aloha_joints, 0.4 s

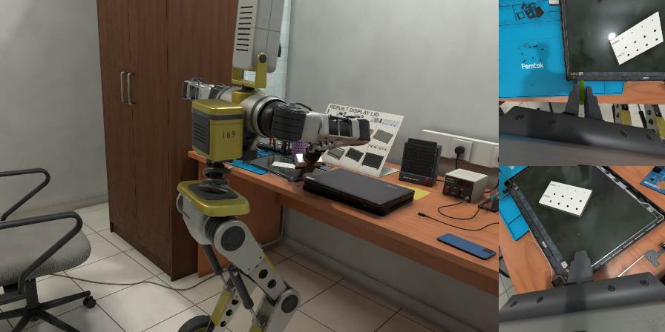R joints 81 -3 -112 77 -98 28 7, 427 200 772, 13 63 -77, 98 -21 -1, 0. L joints 72 92 -76 111 -92 87 -161, 336 447 867, -2 3 -100, -1 -100 -3, 10. Torso joints 342. Base. Camera -632 -1185 1320, 48 83 -29, 87 -49 4
[1.261, 1.597, -1.335, 1.939, -1.609, 1.523, -2.806, 0.09, 1.420, -0.045, -1.947, 1.335, -1.707, 0.488, 0.117, 0.00, 0.342, 0.000, 0.000, 0.000]

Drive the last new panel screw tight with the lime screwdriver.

[1.254, 1.599, -1.330, 1.941, -1.612, 1.517, -2.928, 0.00, 1.417, -0.048, -1.948, 1.330, -1.703, 0.491, 0.113, 0.00, 0.342, 0.000, 0.000, 0.000]
